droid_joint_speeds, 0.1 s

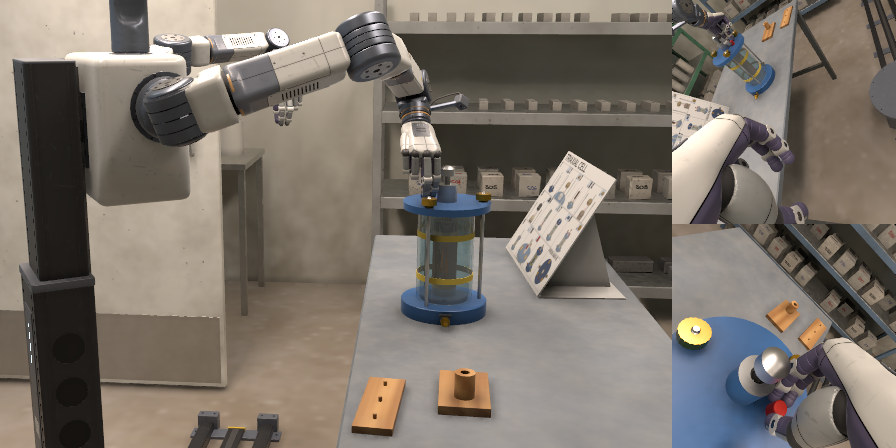R joints 112 22 -123 77 102 -106 158, 577 -232 255, 0 0 -100, -38 -92 0, 11, tips 15 33 125, 24 57 126, 6 60 126, -10 41 61, -22 40 55. L joints 110 53 -114 45 140 -102 -101, 565 457 332, 0 0 -100, 11 99 0, 39, tips 15 -20 125, 23 -73 125, 7 -74 125, -10 -40 66, -21 -39 59. Torso joints 734. Base. Camera -369 -1624 577, 46 86 -23, 88 -47 0

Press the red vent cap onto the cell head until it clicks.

[0.09, 0.02, 0.04, 0.04, 0.04, -0.09, 0.00, 0.86, 0.000, 0.000, 0.000, 0.000, 0.000, 0.000, 0.000, -0.010, 0.003, 0.000, 0.000, 0.000, 0.000, 0.000, 0.000, -0.01, -0.01, 0.00, -0.02, 0.00, 0.00, -0.01, 0.60, 0.000, 0.000, 0.000, 0.000, 0.000, 0.000, 0.000, 0.000, 0.000, 0.000, 0.000, 0.000, 0.000, 0.000, 0.000, 0.000, 0.000, 0.000, 0.00]
